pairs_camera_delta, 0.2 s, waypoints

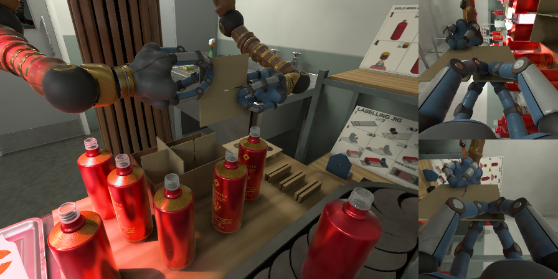R -8 -165 520, 81 -28 52, 43 -32 -84, 4, tips 0 -13 177, 12 -1 176, 0 11 177, -12 0 177. L 89 -125 629, -80 28 -52, -43 33 84, 5, tips 0 12 177, 11 0 176, 0 -12 176, -12 0 176. Base. Camera 519, 1 -87 -49

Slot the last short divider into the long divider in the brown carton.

R: position x=+0 y=+0 z=+0 grip=-4 thumb thumb_x=+0 thumb_y=+12 thumb_z=-7 index index_x=-16 index_y=+2 index_z=-10 middle middle_x=+1 middle_y=-17 middle_z=-11 ring ring_x=+18 ring_y=-1 ring_z=-11 | L: position x=+0 y=+0 z=+0 grip=+5 thumb thumb_x=+0 thumb_y=+3 thumb_z=+0 index index_x=+3 index_y=+0 index_z=+0 middle middle_x=+0 middle_y=-2 middle_z=+0 ring ring_x=-2 ring_y=+0 ring_z=+0 | base forward=+0 left=+0 turn_left=+0.0
